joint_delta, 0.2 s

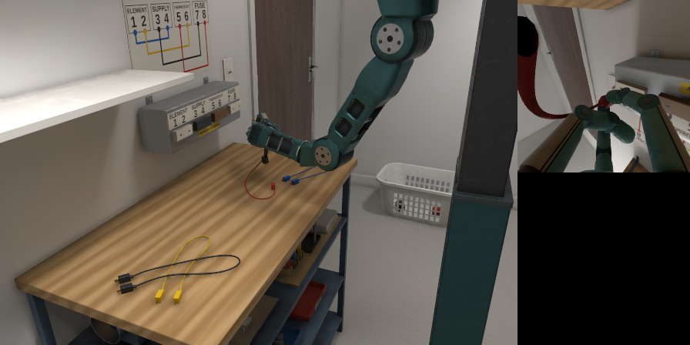R joints 17 23 73 -65 -70 15, 598 -342 160, 65 -76 3, 60 53 60, 20, tips 0 29 107, 11 7 149, -11 7 149. Torso joints 718. Base. Camera -57 1010 603, 40 -83 -39, -90 -43 -4

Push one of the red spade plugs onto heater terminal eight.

R532524460410553436485t500500499i485491490m516491490
